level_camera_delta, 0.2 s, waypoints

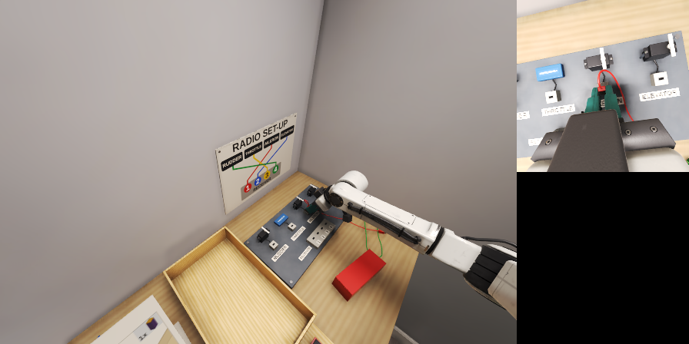R 217 604 533, -35 87 34, 70 0 72, 12. Base. Head -45 38. Camera 654, 0 61 79, 100 0 0

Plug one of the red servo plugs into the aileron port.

R500506498499500498488 B500500500 E501500
